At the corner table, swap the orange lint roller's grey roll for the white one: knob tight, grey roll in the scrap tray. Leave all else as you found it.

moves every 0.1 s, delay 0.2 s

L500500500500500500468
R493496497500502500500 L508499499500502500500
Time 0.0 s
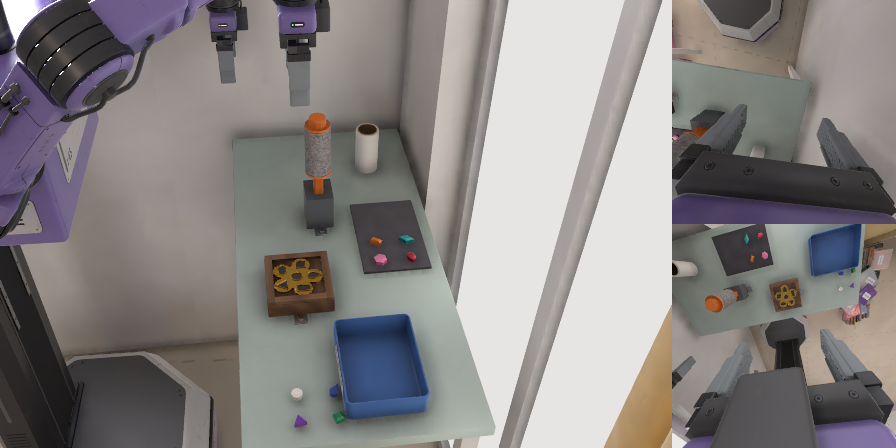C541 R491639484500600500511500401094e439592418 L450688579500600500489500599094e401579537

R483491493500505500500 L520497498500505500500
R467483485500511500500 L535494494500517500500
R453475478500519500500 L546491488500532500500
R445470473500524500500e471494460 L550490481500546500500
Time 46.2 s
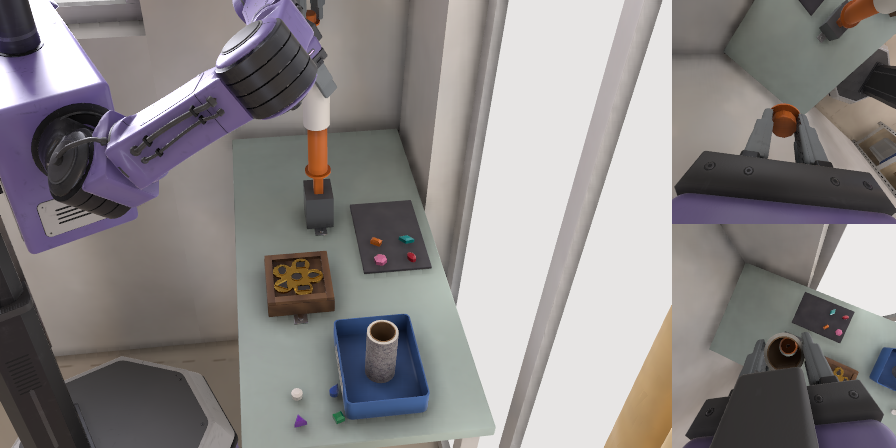C541 R498670533537587533566500425047e487605433 L490664586500600500423500436031e408598573

R500527499500500500496
R500529500500500500509
R500531500
R501529501
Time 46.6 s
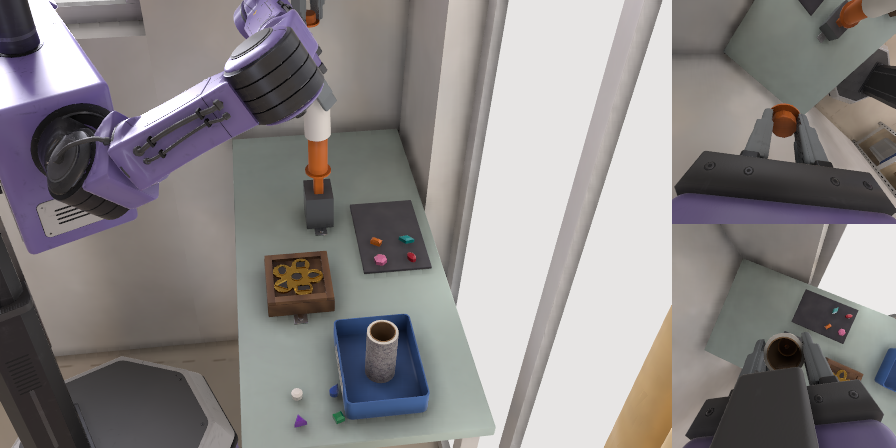C541 R498677533538586533566500424046e489608435 L490664586500600500423500436031e408598573

R500527500
R499525500
R499523500
R500519500
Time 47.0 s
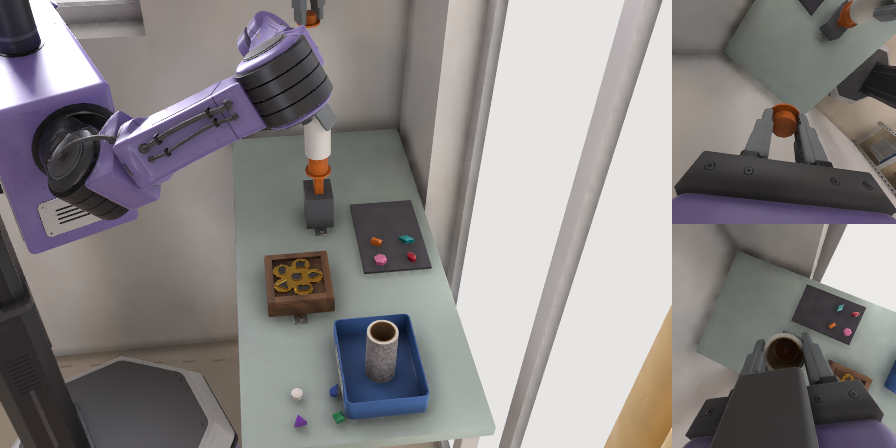C541 R498688533538587533566500424047e491611438 L490664586500600500423500436031e408598573

R500515499
R500509500
R499504500
hold
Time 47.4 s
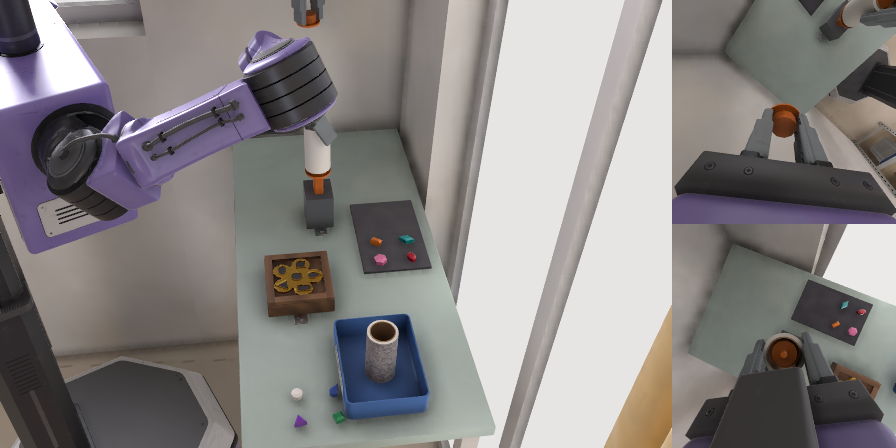C541 R498695533537587533565501424047e492613440 L490664586500600500423500436031e408598573

hold
hold
R500500500500500500521
hold
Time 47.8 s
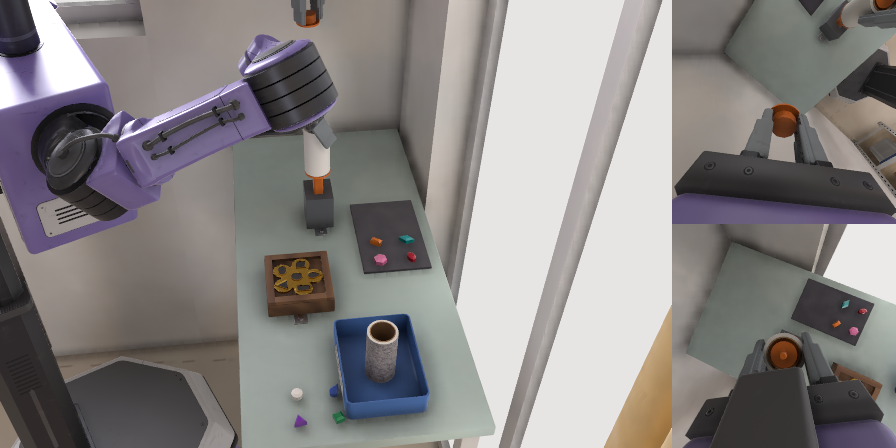C541 R498696533538587533566500424047e492613440 L490664586500600500423500436031e408598573

hold
R500500500
R500498500
R500487500
R500474500
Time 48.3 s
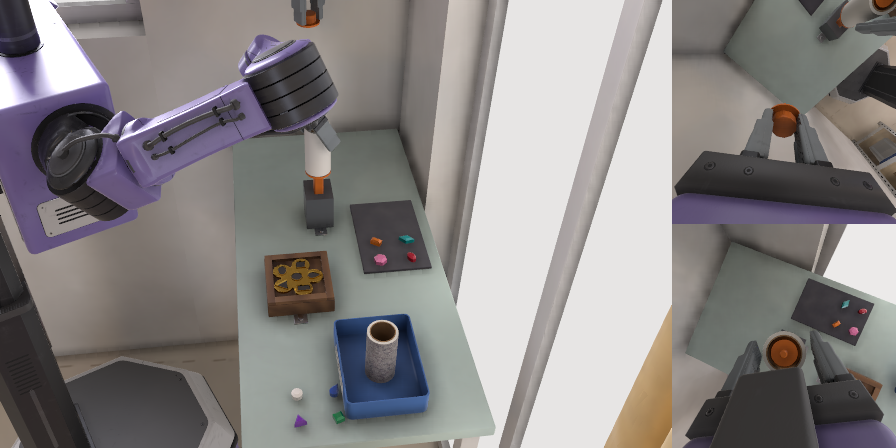C541 R498696533538587533566500424068e492613440 L490664586500600500423500436031e408598573

R499464500
R496463499 L499500498
R483470499 L499502490
R467479498 L500506479500501500500
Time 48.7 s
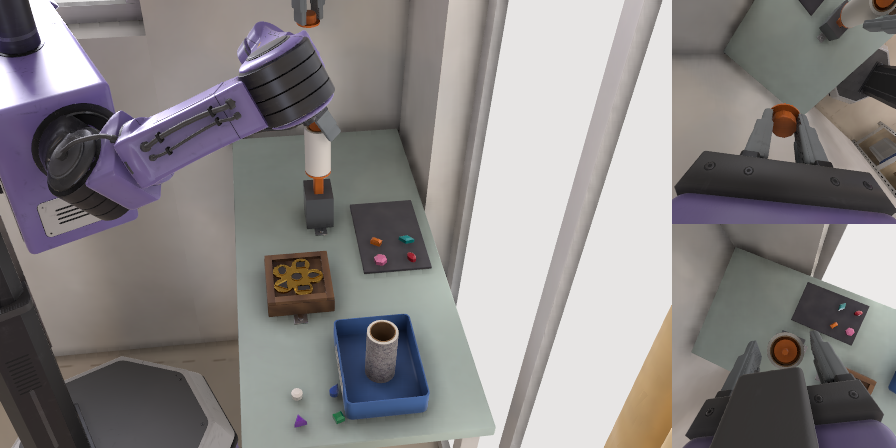C541 R498687533538586533566500425068e489609437 L490664586500600500423500436031e408598573

R452488497 L501509464500502500500
R445493495 L503510452500503500500
R441497495 L504511443500503500500e506496479
R441500494 L505512439500503500500e508498478
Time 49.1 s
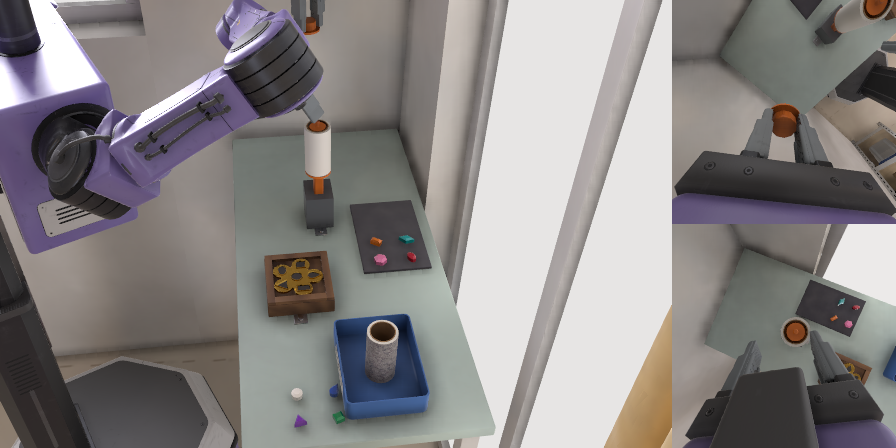C541 R485679532538586533566500424068e486604438 L491666577500600500422500437031e409596568

R443502494e491490521 L506512439500503500500
R447502494e491492522 L506512439500504500500
R456502495 L507512440499504500500
R467502495 L507511441499504500500
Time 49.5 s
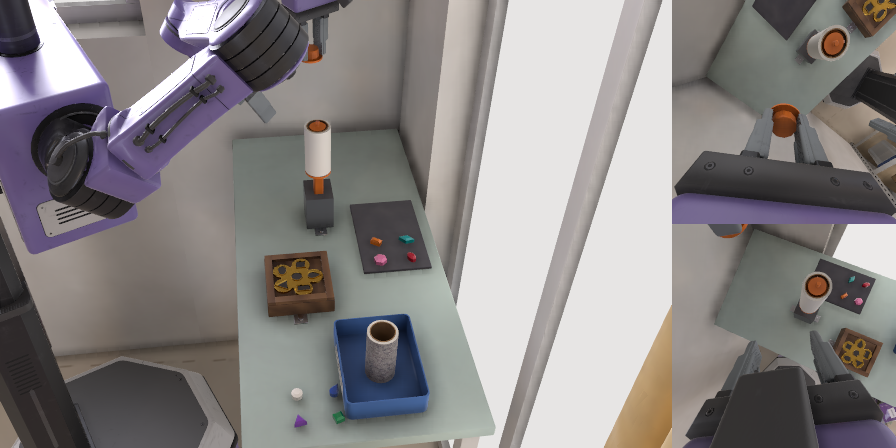C541 R464679530538586533565500424068e482599445 L493670556500600501420500440031e412596559

R481501497 L506510449
R491500499 L505509459e509507484
L503506476500501499500e506505494
hold
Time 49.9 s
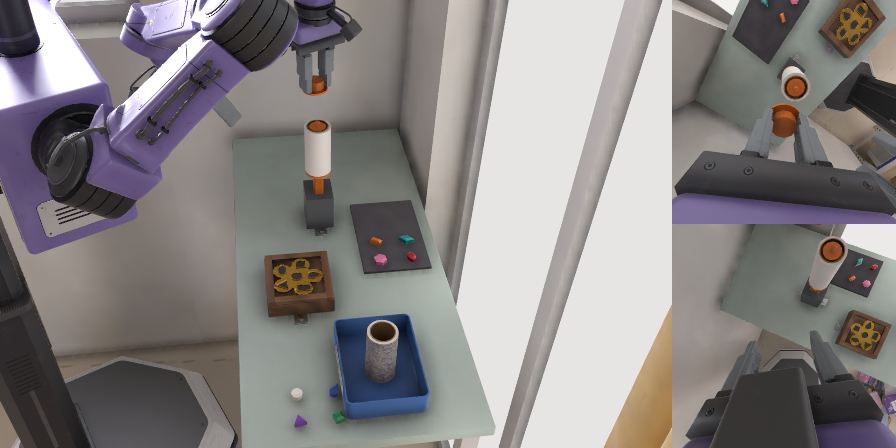C541 R453679528538586533565500424068e480597450 L495674536499600500417500444031e416599550

L500500499
R500500501
hold
L500501500
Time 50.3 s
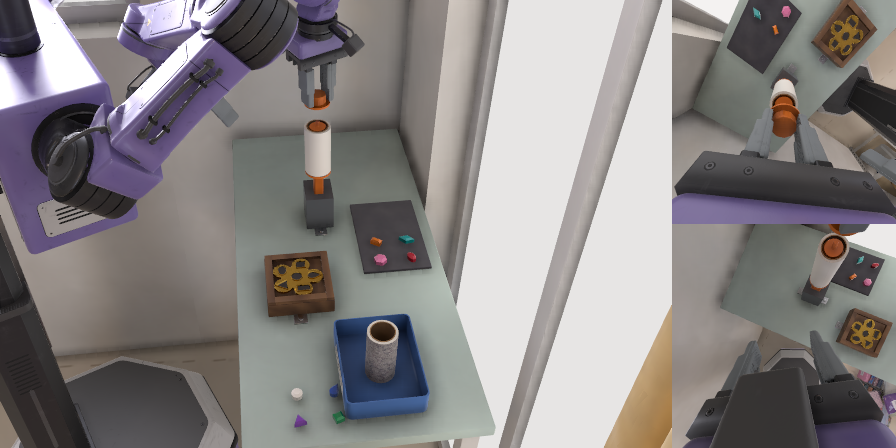C541 R453679528538587533566500424068e480597450 L496675531500600500417500444031e417599550

L501510500
L501519499
L500524499e507509503
L500523499e506508505
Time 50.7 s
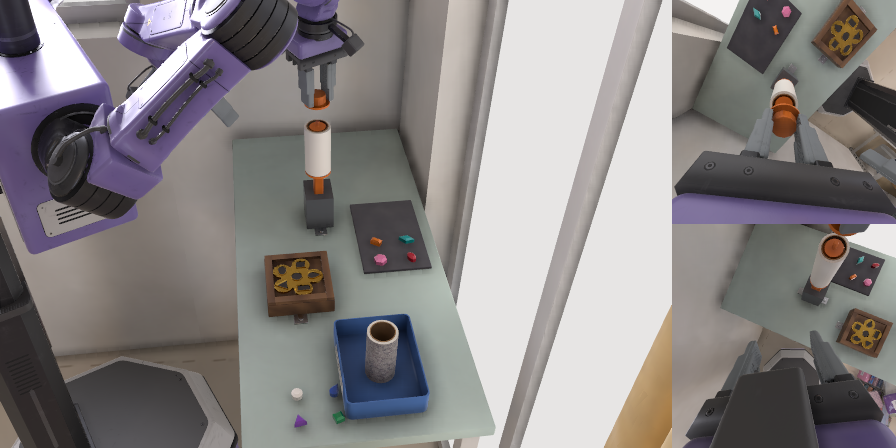C541 R453679528538587533566500424068e480597450 L496677531500600500417500444031e418600550

L500519500
L500513501500501500500
L499507500500508500500
L500502500500517500500e502505511
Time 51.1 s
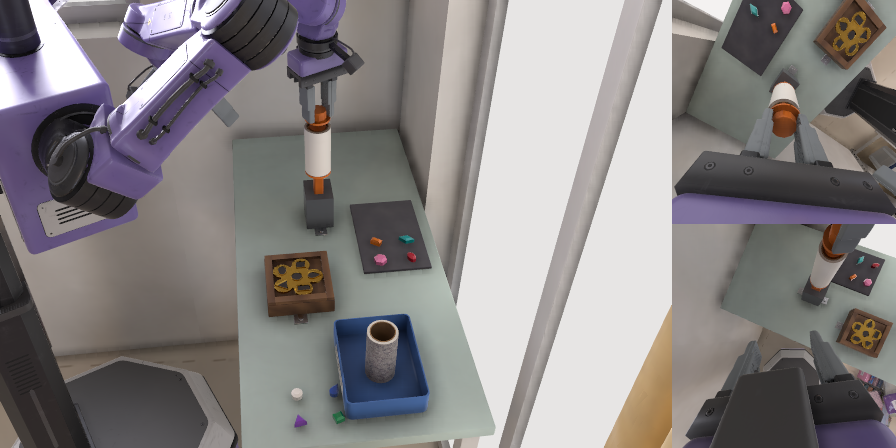C541 R453679528538587533566500424068e480597450 L496685531500600500417500444031e420603551

L500500500500530500500
R500500500 L500500500500541500500
L500500500500552500500
L500500500500560500500e505513521
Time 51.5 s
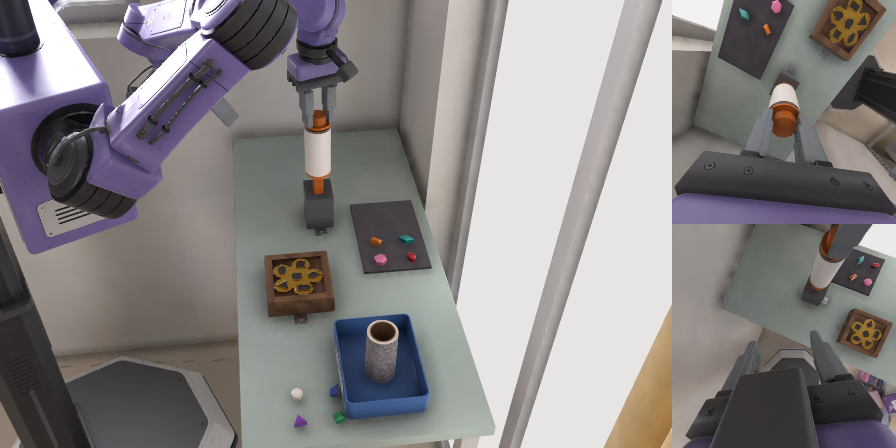C541 R453679528538587533566500425068e480597450 L496686531500600500406500467031e420605555

L500500500500565500500
L501500501500566500500
L501500501500566500500
L501500500500566500500
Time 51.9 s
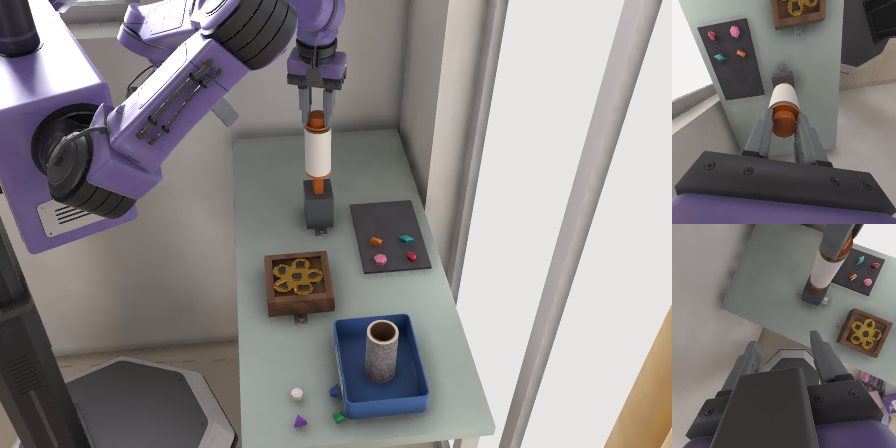C541 R453679528538587533566500425068e480597450 L496686531500600500408500540031e422609563

L500500499500567500500e504517516
L500500500500567500500
L500500500500567500500e504520516
L500500500499567500500
